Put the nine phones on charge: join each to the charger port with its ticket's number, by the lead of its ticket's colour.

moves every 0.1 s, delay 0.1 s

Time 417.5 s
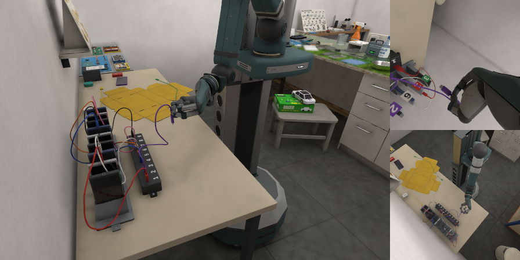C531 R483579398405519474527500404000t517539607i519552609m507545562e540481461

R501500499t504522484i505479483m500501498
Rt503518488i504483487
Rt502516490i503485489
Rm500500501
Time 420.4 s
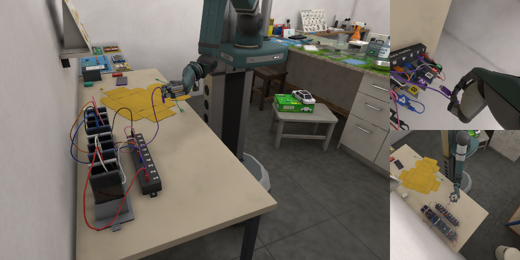C531 R472579432406518470530500405000t517539608i519552609m507546562e527481497

R483458482502500502500
R479455478502500503500
R471463471502501502500
R464477466502501501500m500499501
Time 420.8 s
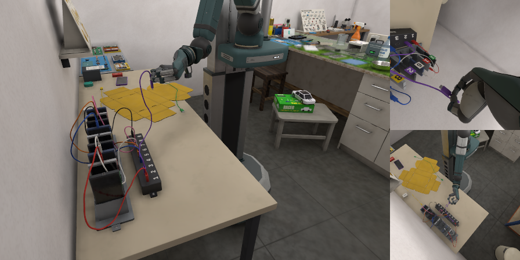C531 R462560422406516471530503405000t517539608i519552609m507546562e531474505

R461498465501501501500t503519487i504482486
R463518467500502501500t504522484i505480483
R472538474t504524482i505478481
R482551481t505527479i506476478
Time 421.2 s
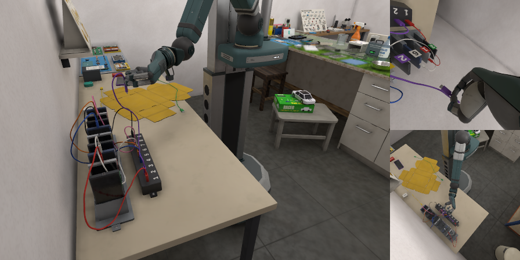C531 R448562409405515473528505404000t517539608i519552609m507545562e525481499

R481552482t506529476i507474475
R475546479500501500500t506530475i507473474
R470535478500501500500
R470525479500501500500
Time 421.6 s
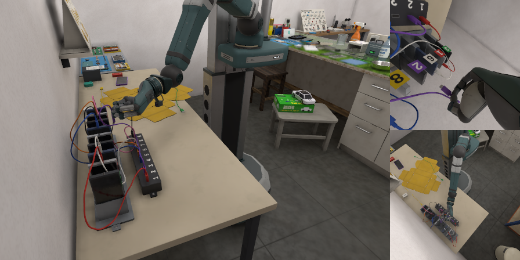C531 R436584399404515475526505404000t517539608i519552609m507545562e514505487

R477516484500501500500
R486511489
R494506494
Rt505527477i506475476
